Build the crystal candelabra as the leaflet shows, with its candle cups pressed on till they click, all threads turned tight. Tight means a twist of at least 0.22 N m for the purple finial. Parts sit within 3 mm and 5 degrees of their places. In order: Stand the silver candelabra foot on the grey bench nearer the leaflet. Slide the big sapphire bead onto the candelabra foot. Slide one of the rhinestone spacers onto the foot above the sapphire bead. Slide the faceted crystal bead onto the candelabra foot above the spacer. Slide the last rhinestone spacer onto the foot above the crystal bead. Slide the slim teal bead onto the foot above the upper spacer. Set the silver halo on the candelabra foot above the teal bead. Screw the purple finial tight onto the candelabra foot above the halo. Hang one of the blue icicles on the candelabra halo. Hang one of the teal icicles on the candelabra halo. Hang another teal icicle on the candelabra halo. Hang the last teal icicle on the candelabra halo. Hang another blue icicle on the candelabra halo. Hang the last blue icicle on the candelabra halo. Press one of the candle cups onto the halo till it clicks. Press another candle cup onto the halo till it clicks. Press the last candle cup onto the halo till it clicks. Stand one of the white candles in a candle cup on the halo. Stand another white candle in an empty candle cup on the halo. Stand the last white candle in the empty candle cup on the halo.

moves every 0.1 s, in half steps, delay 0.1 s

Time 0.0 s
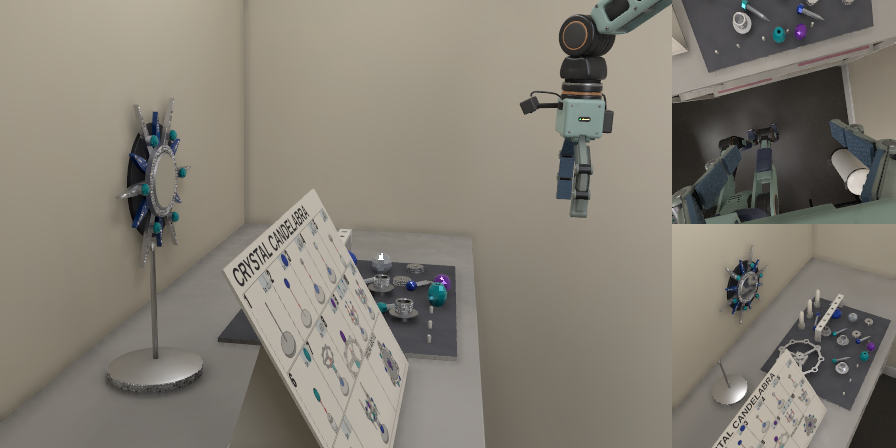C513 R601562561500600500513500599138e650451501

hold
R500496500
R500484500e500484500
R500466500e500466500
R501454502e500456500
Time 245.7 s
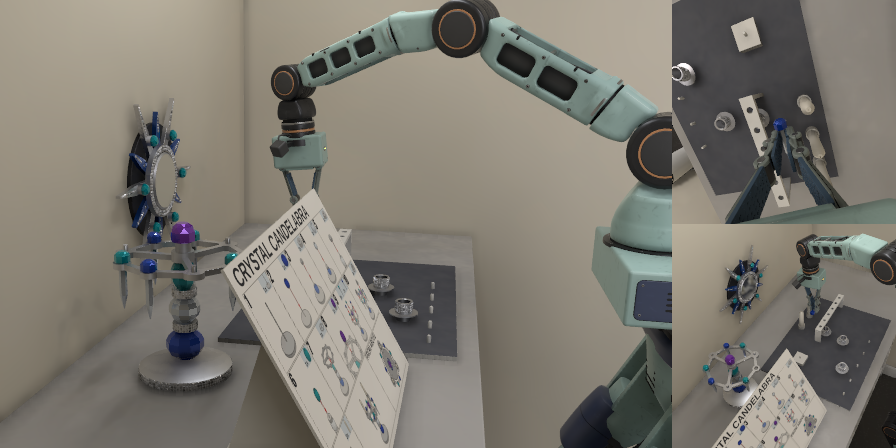C513 R489584608511599499402511516008e553489565

hold
hold
R507500487500498500500
R518500470501496502500
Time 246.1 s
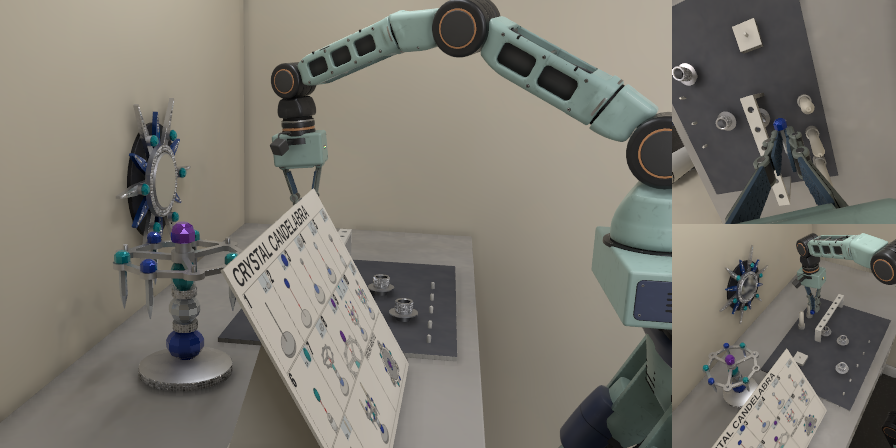C513 R489584607511599499402511516008e553489565

R529500444502490504500e522440456
R535500425502486504500e529434448
R520500414500484504500e526446452
R499506412500480504500
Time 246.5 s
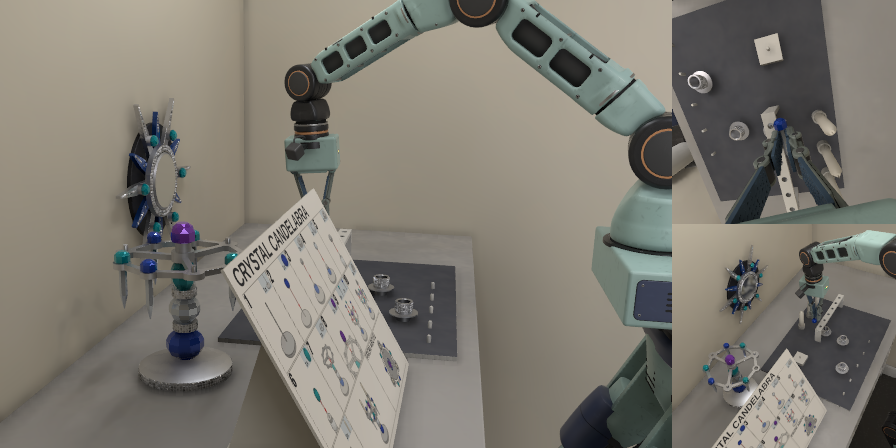C513 R495584594508600501401508508008e558477557

R468520427500480504500
R443536444500482504500
R427552464498484505500
R427562478499488507500
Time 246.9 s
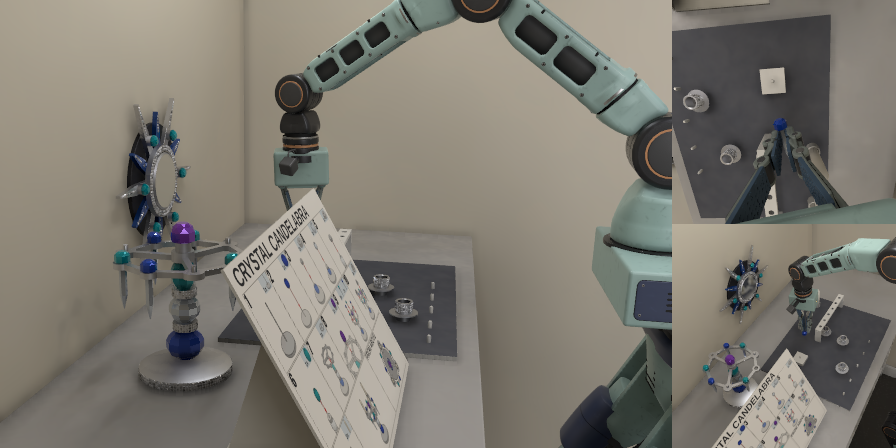C513 R486590580504600502400504494008e557476550

R443562487499492507500
R462558493500494504500
R480548497
R493538499
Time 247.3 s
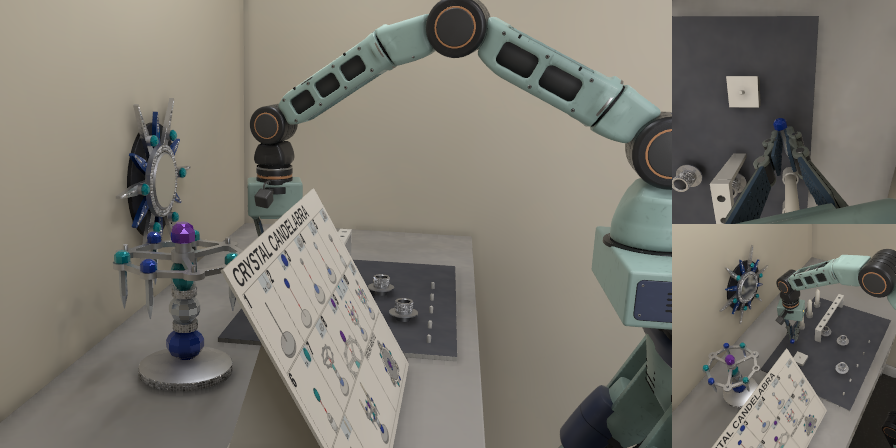C513 R475603577502600502401502487008e548489551

R500522500
R501512502
R500504500
hold
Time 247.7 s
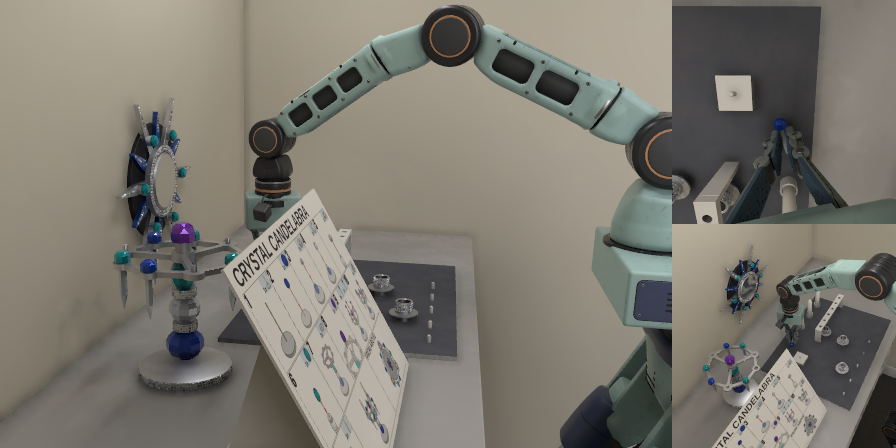C513 R475607577501600502401501487008e546493551

hold
R500500500500500500525
hold
R498492501
R500482500502500499500
R501466497504500500500
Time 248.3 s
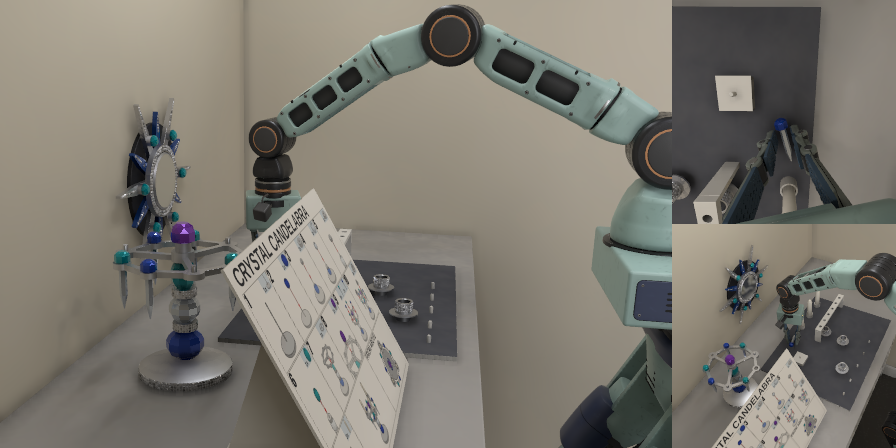C513 R475607577501600502401501487031e546493551

R501454493507500501500
R502458483514500501500
R506476472523500501500
R504486466530500502500
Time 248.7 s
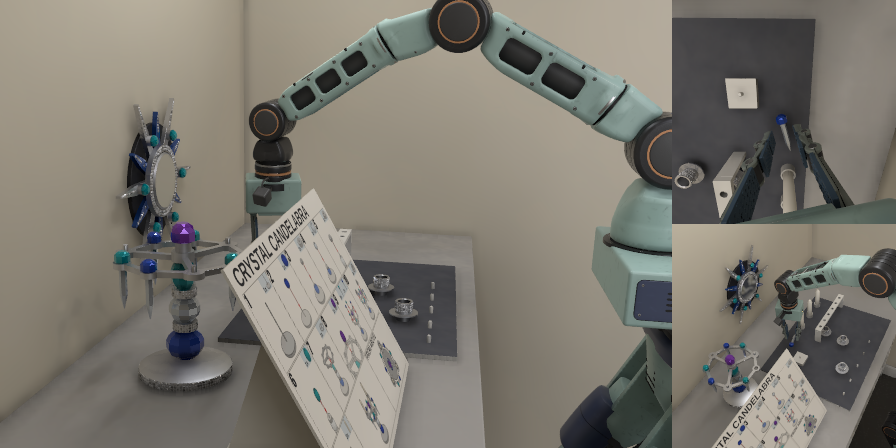C513 R475598575500600508401501488034e549486546

R503492464534500504500
R504496466532500505500e504492402
R504496466530500505500e506500409
R503496476522498504500
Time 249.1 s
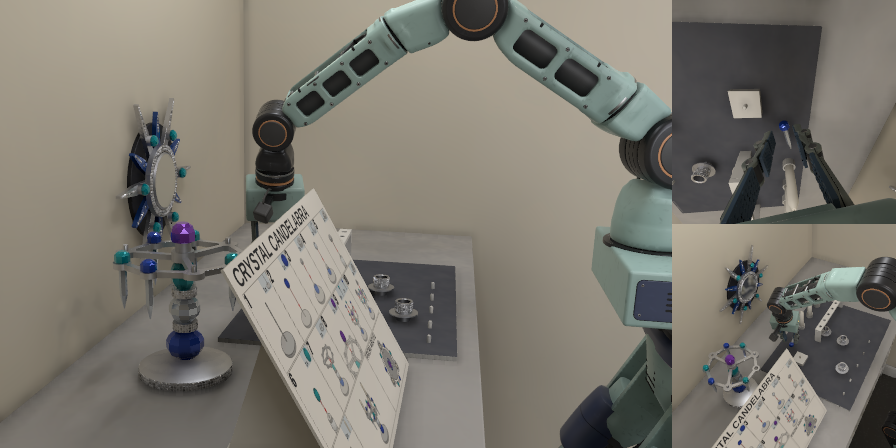C513 R476596567497595531401501488034e550482527

R503498485515498503500
R502500495507500501500
hold
hold
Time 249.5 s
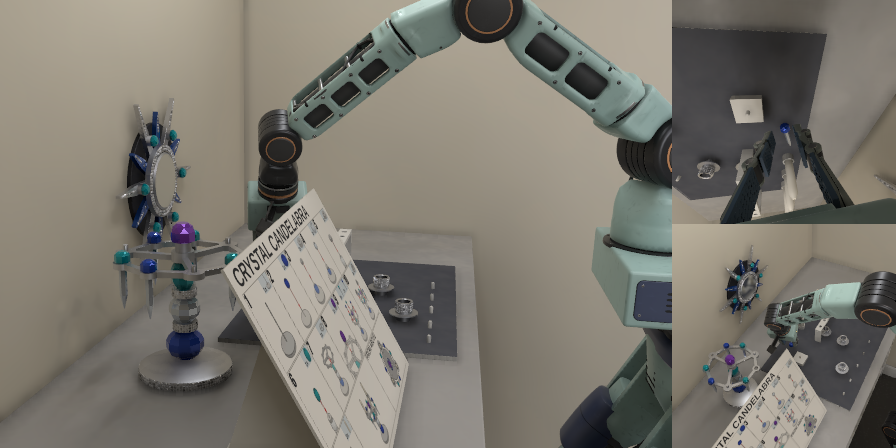C513 R476596563494590542401500487034e551483517

R500500500500500500500
R500502500
R498514505500502500500
R498528513500504500500
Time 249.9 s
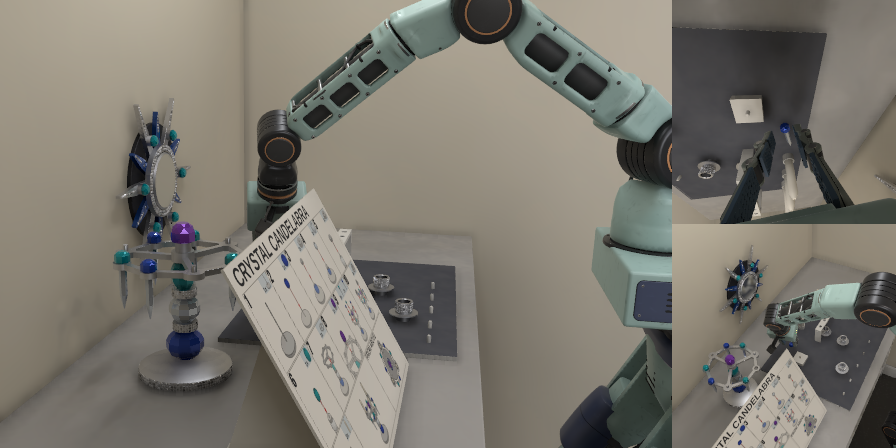C513 R476596564495590543401500487034e551483517

R496540518
R497544520500502500500
R499534514
R498520508
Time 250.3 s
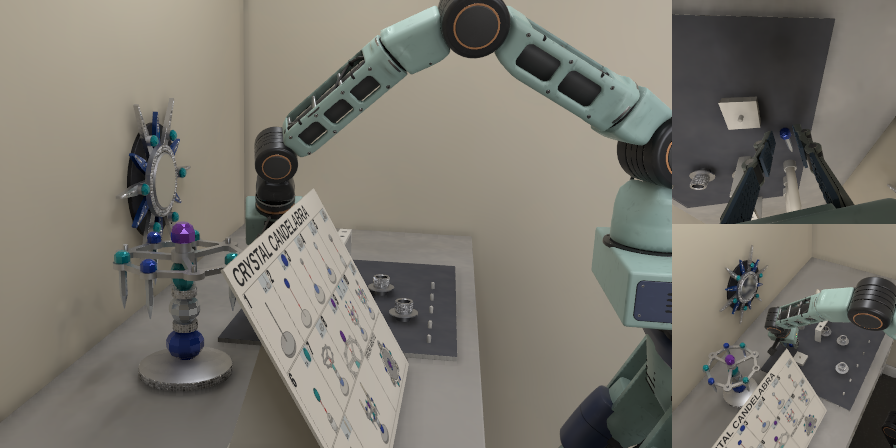C513 R476604567496590543401501490034e547488519

R499508503
hold
hold
R500500500500500500480
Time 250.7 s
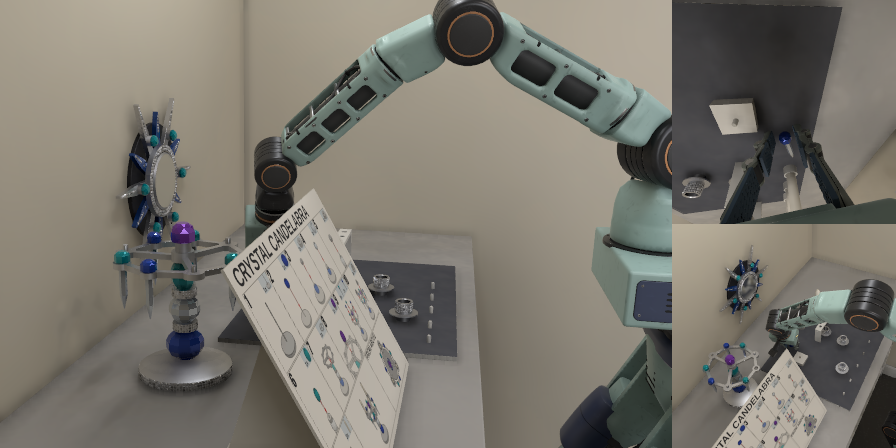C513 R476606568496590543401500490034e546490519

hold
hold
hold
hold
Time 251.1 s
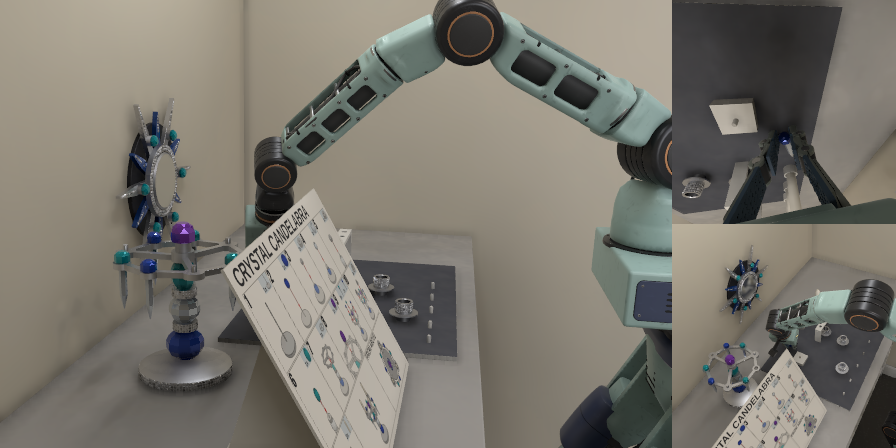C513 R476606568496590543401500490019e546490519

hold
R500498500500500500494
R500490500
R500480500
R500466500
